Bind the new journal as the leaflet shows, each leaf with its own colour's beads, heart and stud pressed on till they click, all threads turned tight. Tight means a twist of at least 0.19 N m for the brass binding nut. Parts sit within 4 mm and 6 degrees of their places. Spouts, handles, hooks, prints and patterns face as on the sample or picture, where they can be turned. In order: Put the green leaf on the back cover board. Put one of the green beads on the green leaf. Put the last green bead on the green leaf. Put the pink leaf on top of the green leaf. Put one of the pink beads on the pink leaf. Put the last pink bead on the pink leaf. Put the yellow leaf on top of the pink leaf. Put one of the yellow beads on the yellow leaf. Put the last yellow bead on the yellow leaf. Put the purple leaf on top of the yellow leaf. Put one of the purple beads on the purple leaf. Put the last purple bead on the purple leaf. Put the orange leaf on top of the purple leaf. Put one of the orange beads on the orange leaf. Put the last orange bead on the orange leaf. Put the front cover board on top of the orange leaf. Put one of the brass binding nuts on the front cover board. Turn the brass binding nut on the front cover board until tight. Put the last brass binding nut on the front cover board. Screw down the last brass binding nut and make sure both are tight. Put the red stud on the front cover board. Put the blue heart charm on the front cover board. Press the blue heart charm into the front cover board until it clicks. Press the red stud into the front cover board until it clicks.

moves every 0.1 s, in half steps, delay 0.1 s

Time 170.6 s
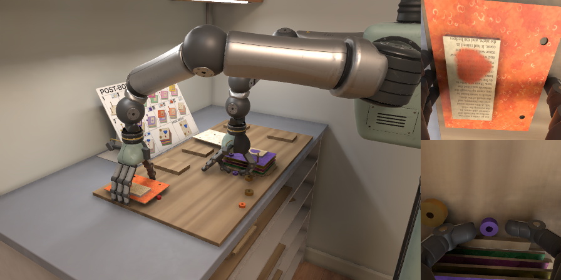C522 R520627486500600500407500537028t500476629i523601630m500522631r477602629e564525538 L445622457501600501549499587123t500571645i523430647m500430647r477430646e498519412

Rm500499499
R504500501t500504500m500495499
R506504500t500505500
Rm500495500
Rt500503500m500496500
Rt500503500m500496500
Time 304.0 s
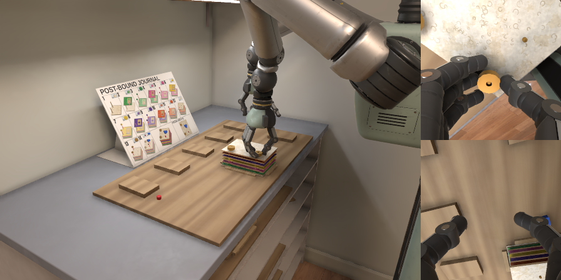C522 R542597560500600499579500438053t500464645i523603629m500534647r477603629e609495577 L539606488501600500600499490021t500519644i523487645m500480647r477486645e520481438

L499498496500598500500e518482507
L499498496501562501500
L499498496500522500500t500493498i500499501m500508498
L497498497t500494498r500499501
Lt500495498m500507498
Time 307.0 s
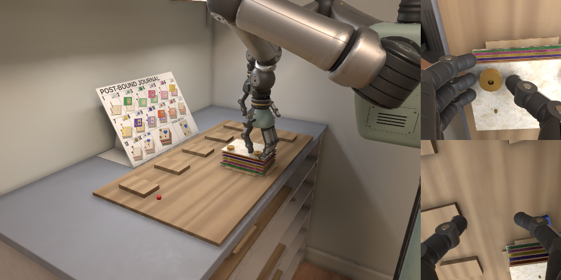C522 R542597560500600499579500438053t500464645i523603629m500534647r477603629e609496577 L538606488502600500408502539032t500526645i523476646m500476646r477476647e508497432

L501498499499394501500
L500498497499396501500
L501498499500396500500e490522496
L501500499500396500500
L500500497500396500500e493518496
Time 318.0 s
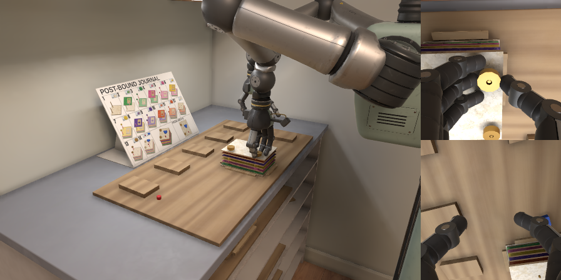C522 R542597560500600499579500438053t500464645i523603629m500534647r477603629e609496577 L538606488501600501425502434022t500518644i523486645m500479647r477486645e507498431

L503498497500606500500
L501498499500604500500e510478504
L500498497501604501500
L501498496501606501500
L501498496501606501500e514480509
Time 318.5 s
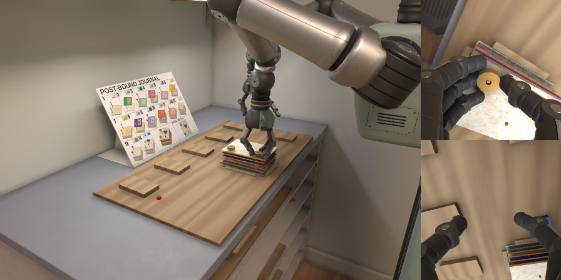C522 R542597560500600499579500438053t500464645i523603629m500534647r477603629e609496577 L538606488502600501404501527022t500518644i523486645m500479647r477487645e510492432

L500498497501604501500t500493498m500510497
L500498497500604503500
L501500496500604503500t500494498
L499498496500606500500i500499500m500509497e516480507
L499498496500604500500t500494498
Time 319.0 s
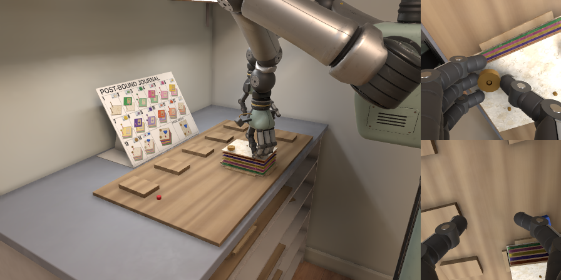C522 R542597560500600499579500438053t500464645i523603629m500534647r477603629e609496577 L538606488502600501469500595022t500519644i523486645m500480647r477487645e514487434

L499498496501606501500m500508498
L499498496501604501500r500499500e517480509
L497498497500604500500
L497500497500604500500t500493498e504494504
L499500496503604500500e497504500
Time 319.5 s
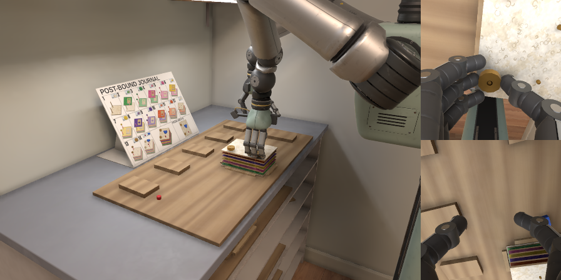C522 R542597560500600499579500438053t500464645i523603629m500534647r477603629e609496577 L538606488502600500570499571021t500519645i523485645m500480647r477486645e518482437

L497500497501604501500r500501500
L497498497501604501500e497506500
L497498497500606500500m500506498
L499500496500604500500
L499500496501604501500t500493498i500500501r500499501
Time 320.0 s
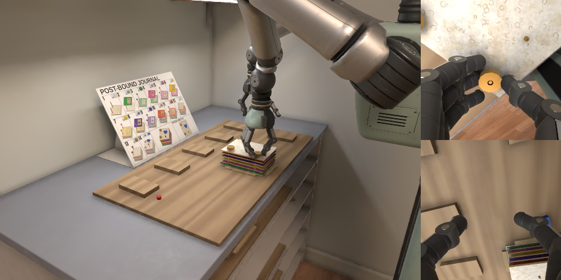C522 R542597560500600499579500438053t500464645i523603629m500534647r477603629e609496577 L538606489502600500600498490021t500520645i523485645m500481647r477487645e518481437

L499500496501598501500
L497500497500562500500t500494498m500505498
L497500497500522500500i500499500
Lt500496499m500505499r500499500
Lt500498499i500498500m500503499r500498500
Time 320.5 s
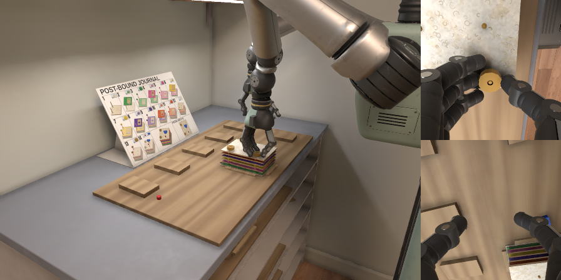C522 R542597560500600499579500438053t500464645i523603629m500534647r477603629e609496577 L538606488502600500578499438022t500520645i523485646m500480647r477485646e520479438

Lt500497499m500504499
L497498497501500501500t500498499i500499500m500502499r500499500
L497498497501504501500t500499500i500501500m500501500r500501500
L497500497500500500500t500499500i500501500m500499500r500501500
L500500497500486500500t500501500i500499500r500501500
L500494497500480500500m500498500r500499500
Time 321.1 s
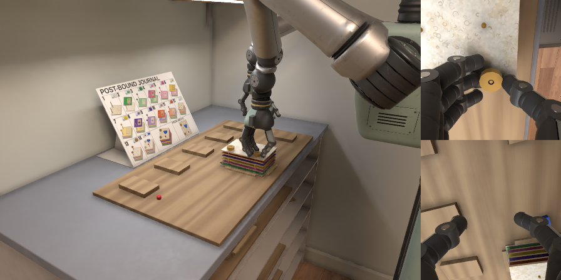C522 R542597560500600499579500438053t500464645i523603629m500534647r477603629e609496577 L538606488502600500578499438023t500521645i523484646m500480647r477485646e520480438

L500480497t500501500i500498500m500498500r500498500
L500472497t500504500i500495500m500495500r500495500
L501472499t500505500i500494501m500496500r500492501
L503478497t500504500i500494501m500498500
hold
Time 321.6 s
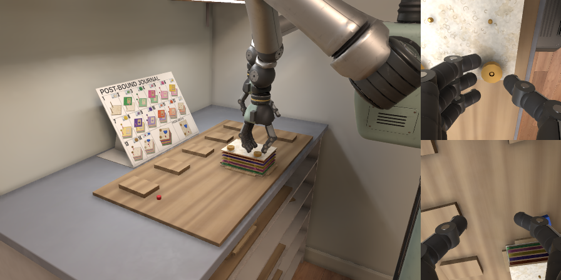C522 R542597560500600499579500438053t500464645i523603629m500534647r477603629e609495577 L538601488501600501583499444032t500525645i523479646m500475647r477479646e521476435

hold
hold
Lt500502500i500497500m500498500r500496501
L501498499t500512503i500487503m500488503r500480504
Lt500530505i500472504m500473504r500450499
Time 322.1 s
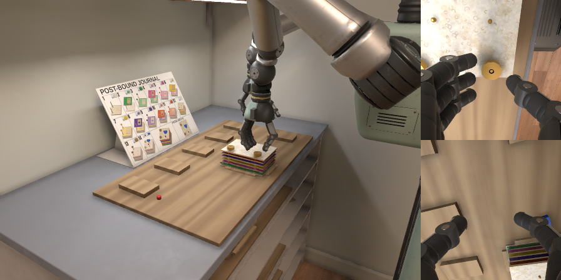C522 R542597560500600499579500438053t500464645i523603629m500534647r477603629e609495577 L538600488502600500583499444039t500529646i523473648m500472648r477471649e521476435

Lt500542501i500460501m500458501r500440490
Lt500539497i500463497m500467498r500449484
Lm500476495r500471486
Lt500514496i500488497r500486491
Lr500489492
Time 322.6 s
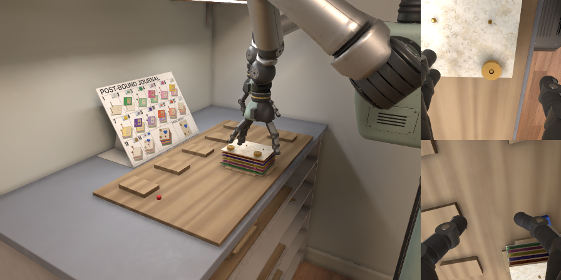C522 R542597560500600499579500438053t500464645i523603629m500534647r477603629e609495577 L538600488502600500583499444124t500572647i523429648m500430648r477407637e521476435

Lt500502498i500498499
L501498496500480500500t500497499i500503500m500503500
L500498497500440500500t500494499i500507500m500507500r500498498
L500500497500408500500t500492500i500509500m500510500e486516497
L501500499500398500500t500490500i500510500m500510500
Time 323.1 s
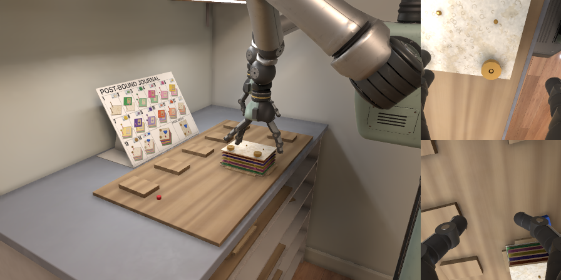C522 R542597560500600499579500438053t500464645i523603629m500534647r477603629e609495577 L538600488502600500596499470121t500571645i523431647m500432647r477398630e519478434

L501498499500400500500t500490500i500510500m500510500r500499499
L501498499500398500500t500492500i500511500m500510500
L501498499500398500500t500494500i500510500m500511500
L503500497499400499500t500494500i500510500m500511500e487518499
L501500496499398499500t500493500i500511500m500511500
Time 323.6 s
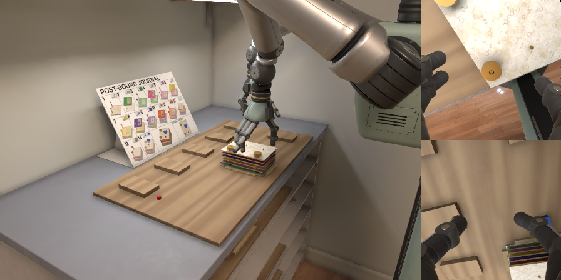C522 R542597560500600499579500438053t500464645i523603629m500534647r477603629e609495577 L538600488502600501579498561093t500559646i523447647m500448647r477399631e515483432

L501498499500398500500t500492500i500511500m500511500
L501498499500398500500t500492500i500511500m500512500
L500500497499398501500t500491500i500511500m500512500e489520500
L500500497499398501500t500491500i500511500m500512500
L501498499500398500500t500490499i500512499m500512499e490514496
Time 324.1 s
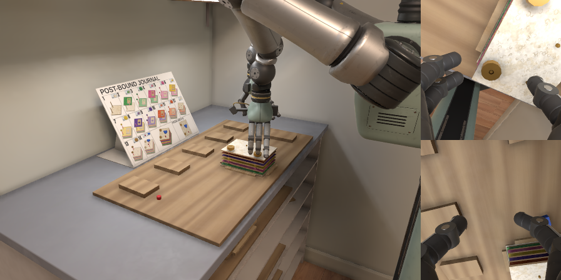C522 R542597560500600499579500438053t500464645i523603629m500534647r477603629e609496577 L537600488501600500495500600066t500549646i523463647m500465647r477400631e511488430

L501498499500398500500t500491499i500511499m500505499
L503498497500398500500t500491500i500506500m500505500
L503500497499398499500t500490500i500504500m500503500
L500500497499398499500t500489500e490516496
L501498499500398500500t500495500i500501500m500501500
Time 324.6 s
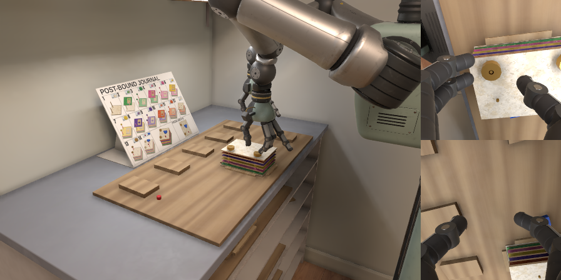C522 R542597560500600499579500438053t500464645i523603629m500534647r477603629e609496577 L538600488502600501410502544042t500534645i523475647m500475646r477400631e508493429

L501498499500400500500t500497499i500504499m500504499r500499499
L503498497500398500500t500498500i500501500m500501500r500498498
L501500496500398500500t500495500e493516499
L501500499500398500500t500495500
L501498499499398499500t500497499i500501500m500501500
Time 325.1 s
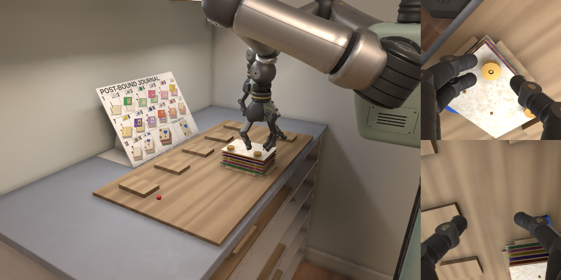C522 R542597560500600499579500438053t500464645i523603629m500534647r477603629e609495577 L538600488501600501412502452035t500529645i523476646m500476646r477400632e506498428

L501498499499398499500t500494498i500505499m500505499r500500499
L500500497500398500500t500499500i500499500m500499500r500496496e496514501
L503502497500416500500r500496496
L503506497500458500500t500501501m500497501r500496496
L503510497r500496496
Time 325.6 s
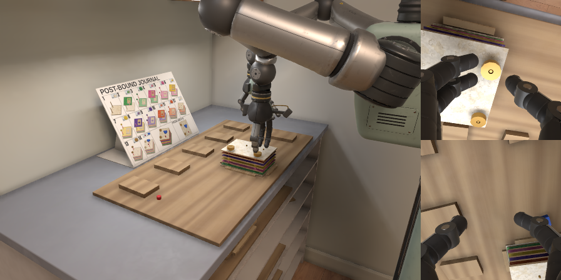C522 R542597560500600499579500438053t500464645i523603629m500534647r477603629e609495577 L538601488501600501470501405033t500526645i523476646m500476646r477401632e504502428

L503512497
L501512499r500496496
L501512499500500500500
L504512499
L504512499
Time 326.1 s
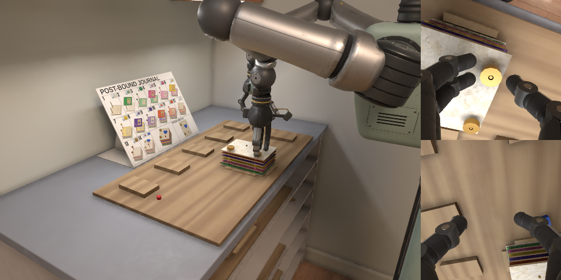C522 R542597560500600499579500438053t500464645i523603629m500534647r477603629e609495577 L538605488501600501470501404034t500526645i523476646m500475647r477402633e504504429

L503510497r500496496
hold
hold
hold
L492498500t500497500i500503500m500504500
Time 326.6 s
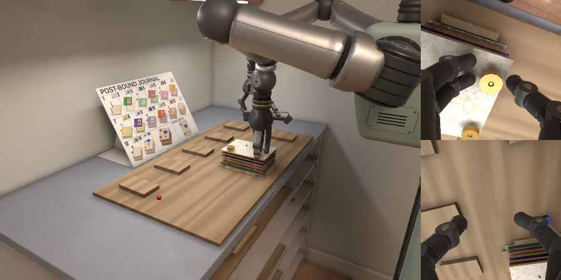C522 R542597560500600499579500438053t500464645i523603629m500534647r477603629e609495577 L538606488501600501470501404034t500526645i523476646m500475647r477402633e504505430

L486496503500502500500t500495500i500504500m500505500
L490498501500504500500t500495500i500505500m500505500
Lt500495500i500504500m500505500r500495496
L500498497500502500500t500495500i500504500m500505500
L501498496500502500500t500495500i500504500m500505500
